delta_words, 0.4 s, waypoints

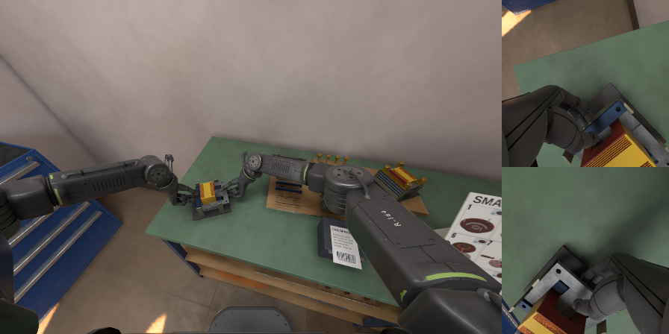R -110 560 402, -93 27 -25, 26 96 7, 15, tips 12 26 104, 20 54 105, 5 53 105, -8 34 52, -18 33 48. L -221 545 371, 74 65 21, 63 -76 15, 14, tips 13 -26 104, 20 -52 105, 5 -52 105, -9 -34 52, -18 -32 47. Base. Head 0 46. Camera 1463, 0 72 69, 100 0 0

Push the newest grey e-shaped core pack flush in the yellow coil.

R right 10 down 1 away 2 tipright 1 close 1t500500500i500499500m500501500r500501503l501500502 L left 5 down 3 tipaway 1 ccw 1 tipright 5 open 1t500501500i500500500m500499500r500501503l500500502 B500500500 E501500
